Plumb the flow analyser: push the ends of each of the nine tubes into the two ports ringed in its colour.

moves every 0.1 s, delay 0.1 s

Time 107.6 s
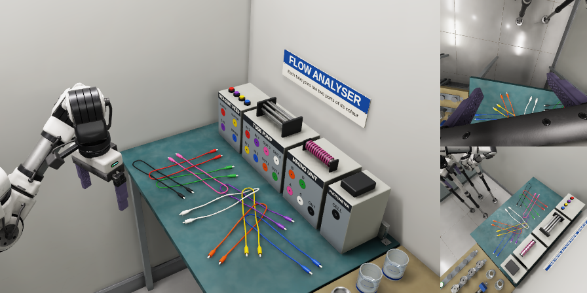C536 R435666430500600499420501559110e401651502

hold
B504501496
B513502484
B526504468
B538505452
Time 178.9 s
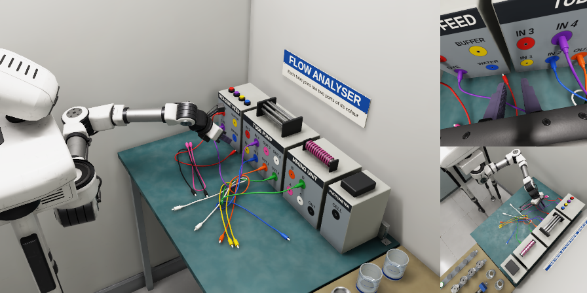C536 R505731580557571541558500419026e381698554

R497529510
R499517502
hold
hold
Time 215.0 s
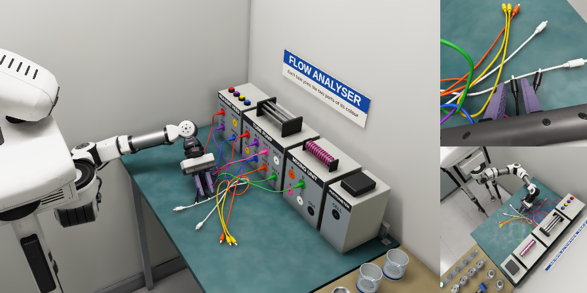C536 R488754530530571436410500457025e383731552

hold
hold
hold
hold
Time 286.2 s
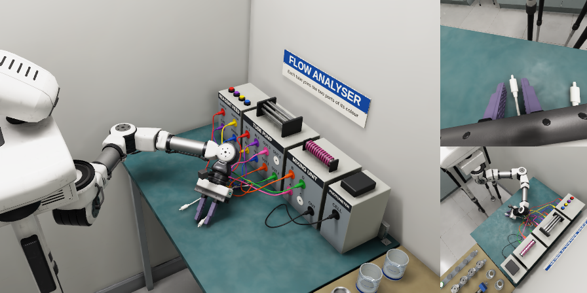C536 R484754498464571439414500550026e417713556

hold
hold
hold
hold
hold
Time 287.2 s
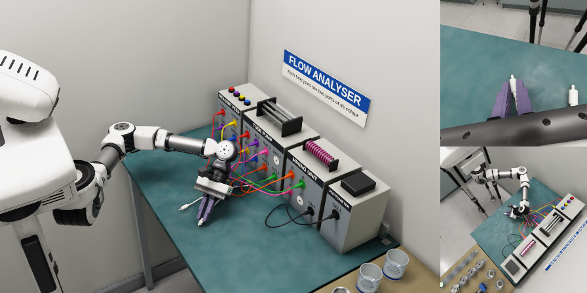C536 R485750498468571437410500545010e416712556

R514465498500471500500
R521473498499467500500e474484502
R524482497499466500500e475485501
R527490497500466499500
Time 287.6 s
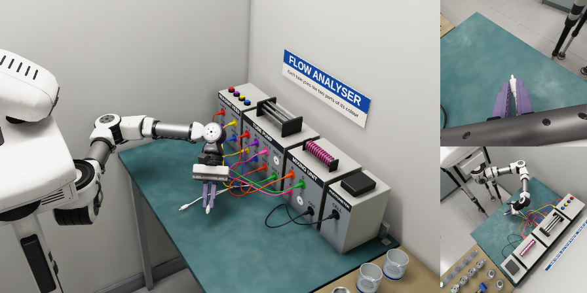C536 R491737497497571429400500504010e406705557

R528495498500466499500
R529498498500466499500
R529499498500466500500
R530500498500466500500
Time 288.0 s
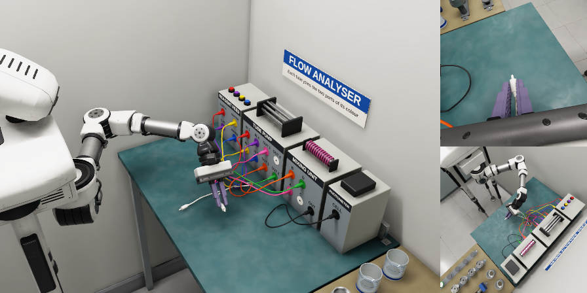C536 R503735496530571436410500457010e398699557

R529500499500466499500e497453492
R528500499501467499500e505438486
R526500500501468500500e514435481
R524500499501471500500e521442478
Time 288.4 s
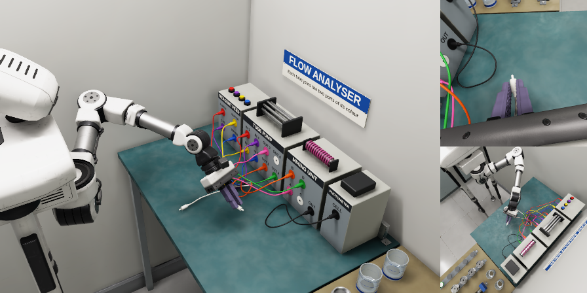C536 R514735496556571457439500421010e397681554

R521500500501475499500e523451477
R519499499500478499500e524465481
R520500499500476500500e526491494
R523500500500473500500e532521507
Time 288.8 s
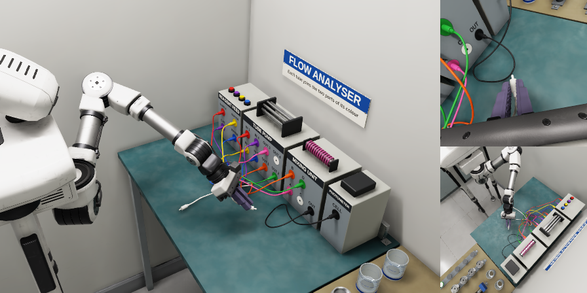C536 R523735495568571479470500405010e406661545

R527500502500469499500e541541513
R531500504500467499500e552548510
R533504506500466499500e560541499
R537511511500467500500e561527488
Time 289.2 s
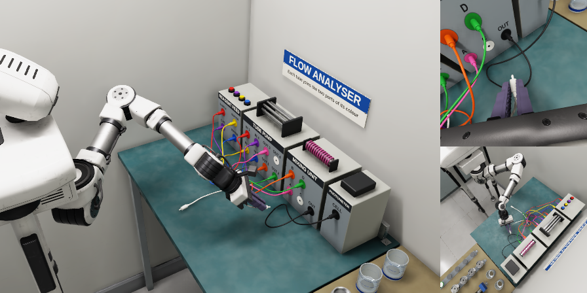C536 R534735496570571509513500401010e422674549

R538515516500472500500e554516481
R538516520501479500500e542513483
R533513520500487500500e529511487
R526507517500494500500
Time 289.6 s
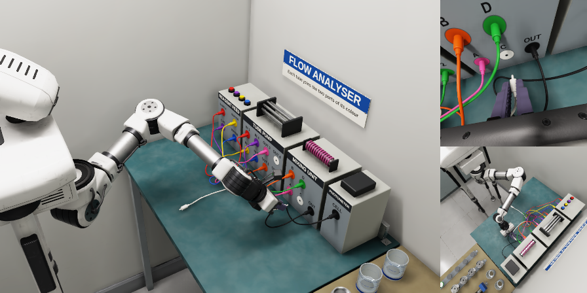C536 R550741503563570533547500412010e444683543

R517503511
R508500505
hold
R500500500
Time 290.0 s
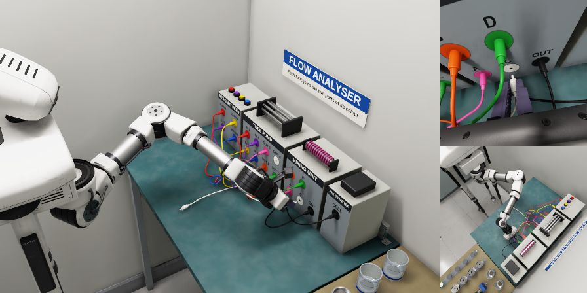C536 R556742507562571535549500413010e449685541

hold
R502500501
R506500504
R508500505
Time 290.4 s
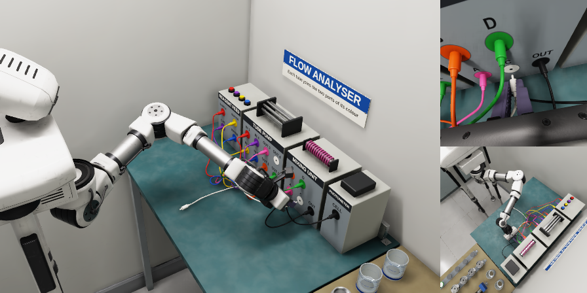C536 R557742507562571535549500413010e449685541

R508500505
R508499505
R510499506501499499500
R512500507502499497500
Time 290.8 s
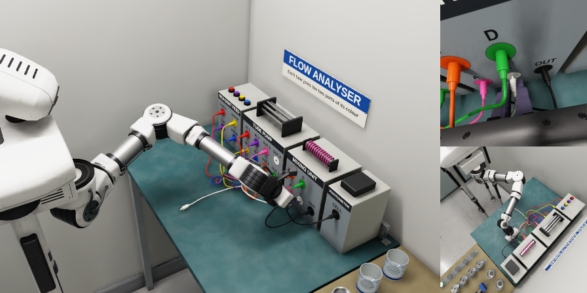C536 R560742509561571535549500413010e450686540

R515500509502500496500
R516500509502501496500
R514500508502500496500
R512500507502500496500
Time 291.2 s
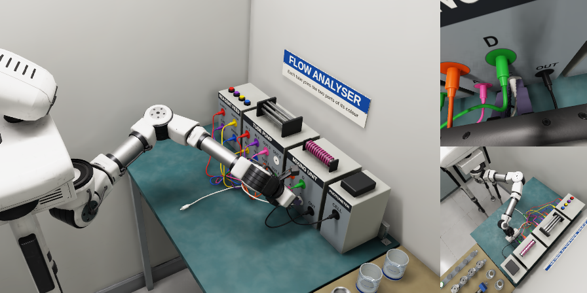C536 R561742509562570535550500413010e452687540

R508500505501500497500
R504500503500500498500
R501500501500500499500
R499500500500500500500
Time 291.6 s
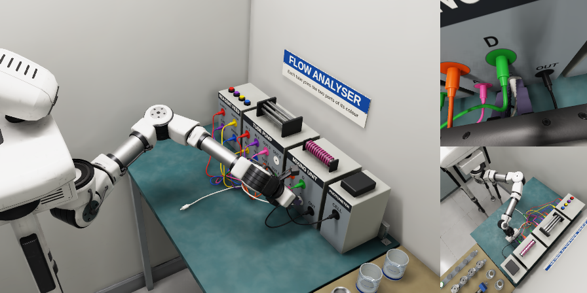C536 R561742509562570535550500413010e451687540

R499500500
hold
hold
R499500500500500500513
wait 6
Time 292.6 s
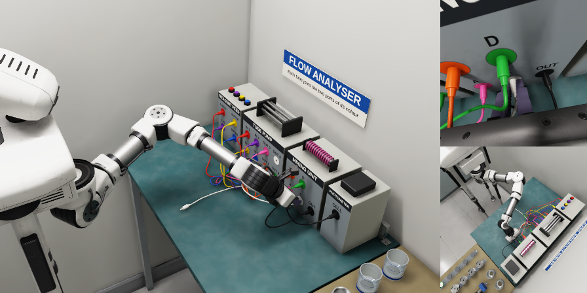C536 R561742509562570535550500413010e451687540

hold
hold
hold
hold
hold
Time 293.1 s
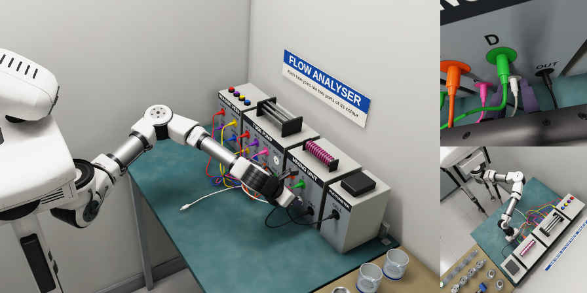C536 R561742509562570535550500413023e451687540

R494494496
R486488492500502500500
R471479483500509500500e477483509
R458474476500516500500e462478515
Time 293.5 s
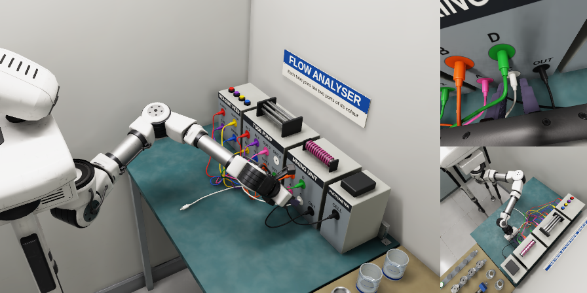C536 R557739507563570534548500412023e449685541

R451475476500524501500
R451480481500530501500
R457488491499533501500
R463495499499534501500
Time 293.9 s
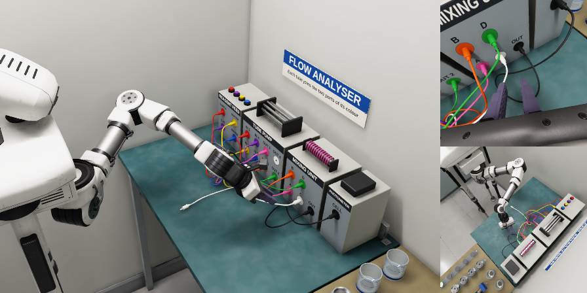C536 R537729498570570510514501401023e430678548

R469500506499534501500
R473502509500533500500
R475503511499533500500
R475503511499533500500e475549509
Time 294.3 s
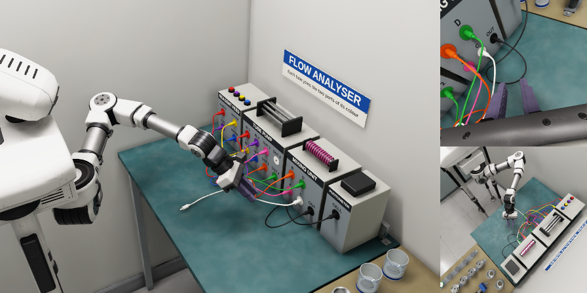C536 R524729501567571478468501405023e406684554

R474503512499534500500
R473504511500535500500
R472505511500536500500
R472505512500536500503
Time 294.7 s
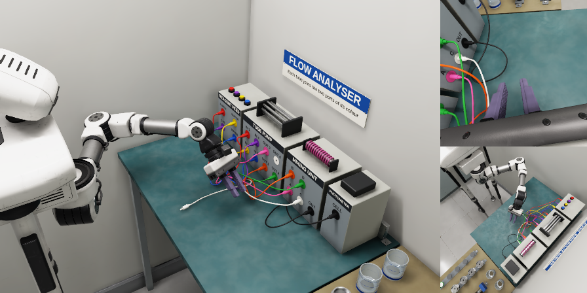C536 R514730506549571449428501431023e398703557

R472505514500536501500
R472504514500535501500
R471504514500535501500
R471505514500535501500
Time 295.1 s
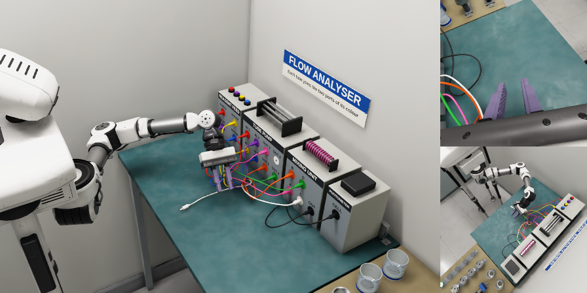C536 R502732511519570432403501474026e402713557

R472505514500535501500
R472506514501535501500e521488499
R472507514501536501500e516470500
R473509515501535501500e515460499
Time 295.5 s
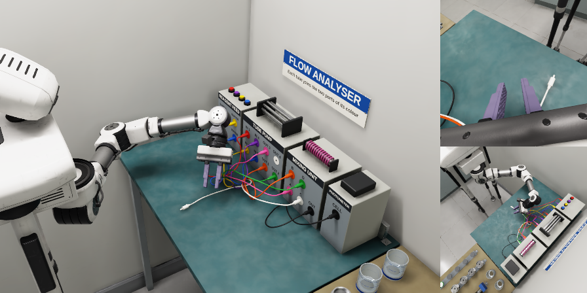C536 R490734517484571431403501523026e410713557

R476513514500535500500e517462497
R478517513500535500500e518465495
R484523510501530500500e520475494
R491525506501524500500e517486495
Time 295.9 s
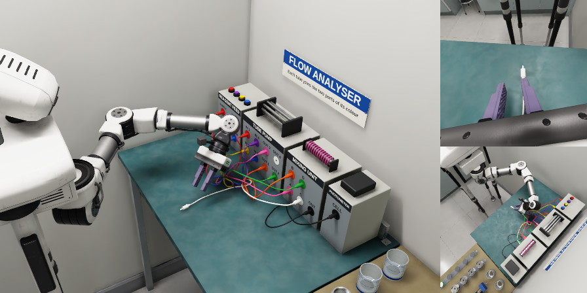C536 R480740522453571447426501567026e416698556

R496520503500515500500e514493496
Re507496498
hold
hold
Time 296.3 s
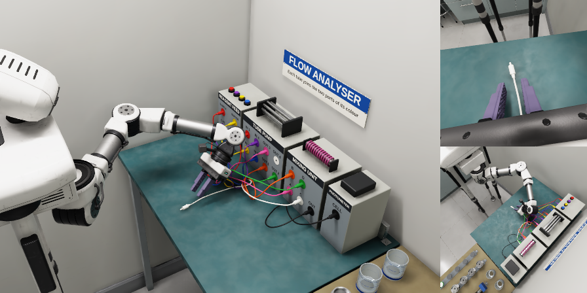C536 R479747523444571456439500579026e422694554

R489505490501498500500e489490501
R479510482500496500500e482478500
R477513482500496500500e483477499
R484514486500496500500e487489500
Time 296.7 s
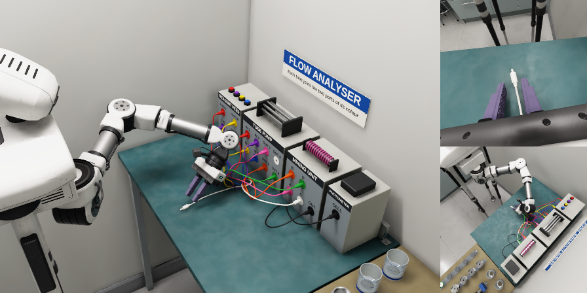C536 R473749519446571455436500577026e418689554

R492514492e493499501
R497511497500499500474
R499506500
hold
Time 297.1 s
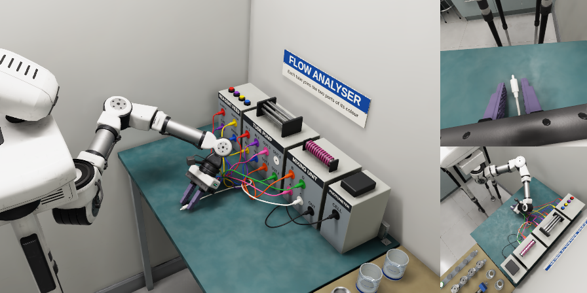C536 R470754516447571453434500575026e415687554

hold
hold
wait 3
R501484499500494500500
R502468499500486499500
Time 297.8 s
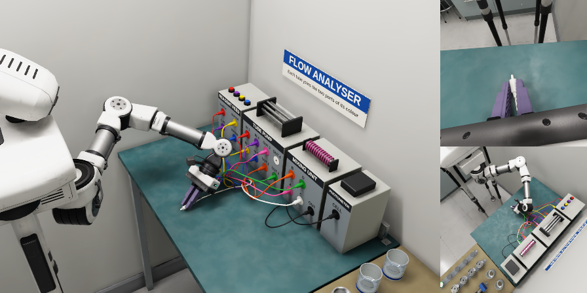C536 R470755516447571453434500575010e415687554

R507460501502477498500
R513462502504470497500e470472494
R519468502505467497500e470480495
R522476502506467497500e472493498
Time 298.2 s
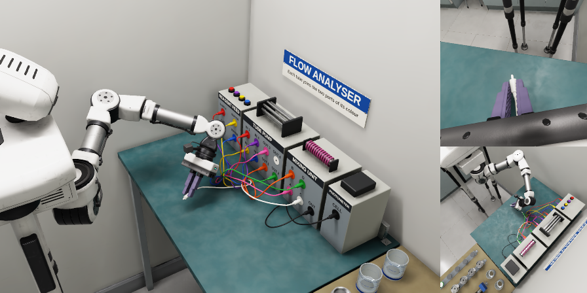C536 R473740516465574442415500552010e405679553

R524484503507467498500e475504501
R525488504508467498500e478506501
R526491505509467499500e483498498
R527492505509467500500e488495497
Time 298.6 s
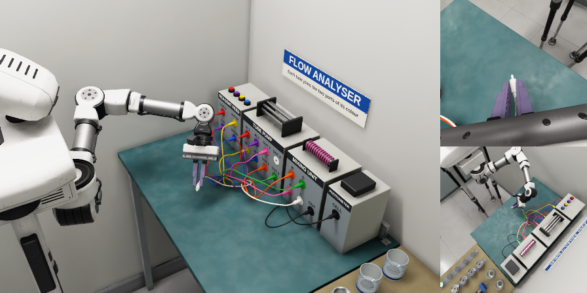C536 R483732517495580441400500508010e395678552

R528492505507466501500e492496498
R527493506505466501500e495499499
R527493507503466501500e497500500
R528494507501466500500e499500500
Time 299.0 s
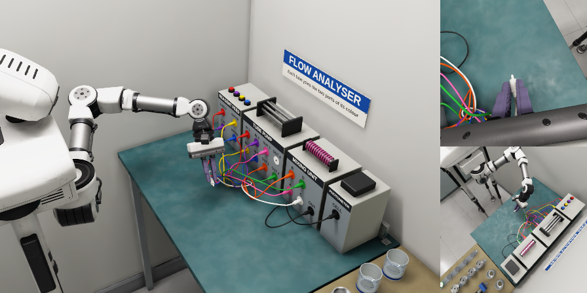C536 R494729520520586453408500461010e391676552

R528493507499466499500e499500500
R527494507498466498500e500501500
R526494507497466496500e499500500
R526495507497466494500e500499500
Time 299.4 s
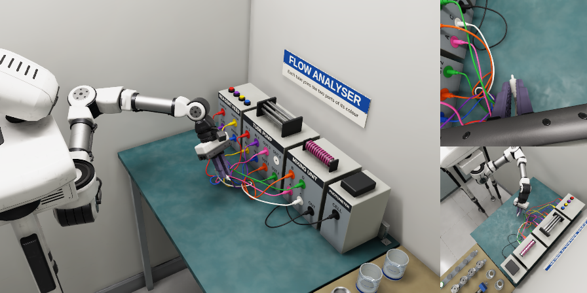C536 R505726523540586468437500422010e391676552

R525496508497466493500e501497499
R525496508498466492500e506499500
R525496508499467491500e511506503
R525496508500467491500e518504503
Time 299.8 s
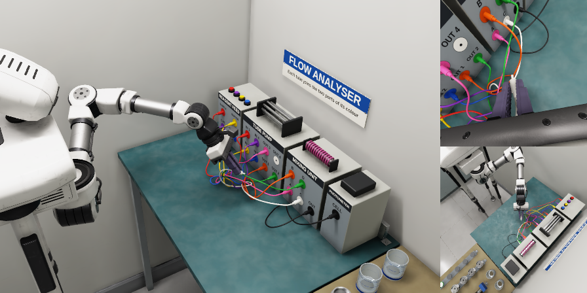C536 R516724526559580488480500402010e393676552

R525498510500466491500e528506503
R527499512501466492500e537501500
R530502516502469494500e545497497
R532505519502474497500e547495494
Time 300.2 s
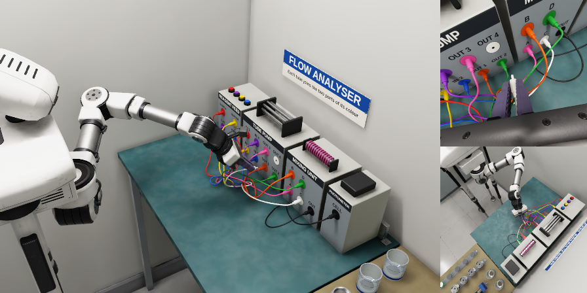C536 R526723529567572518527500404010e403678553

R528505517501484499500
R521503513
R511500508
hold
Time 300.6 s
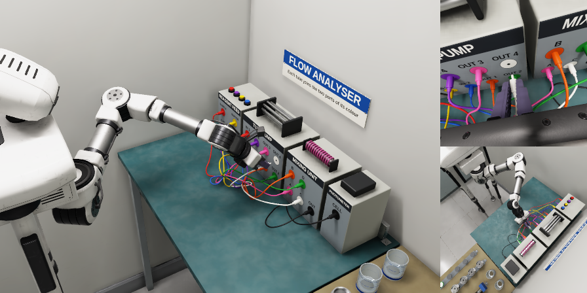C536 R538725536562570535549500413010e418677551

hold
hold
R500500502499499502500
R502500503498499503500
